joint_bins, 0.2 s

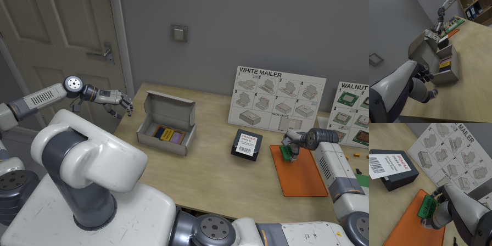R joints 68 74 -73 85 90 -48 -9, 591 -463 57, 0 0 -100, 95 30 0, 43, tips 15 8 124, 15 86 126, 6 45 63, -10 41 57, -21 40 52. L joints 75 61 -81 91 134 -47 -64, 575 207 106, 12 -36 -93, -30 88 -38, 30, tips 15 -24 124, 21 -69 126, 4 -70 125, -13 -70 122, -27 -72 109. Torso joints 539. Base. Camera -141 -211 894, 67 15 -72, 24 -97 2

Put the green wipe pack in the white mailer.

135 131 132 141 120 117 143 73 128 128 128 128 128 128 128 128 128 128 130 127 128 128 128 128 128 128 128 128 128 128 81 128 128 128 128 128 128 128 128 128 128 128 128 128 128 128 128 128 128 128
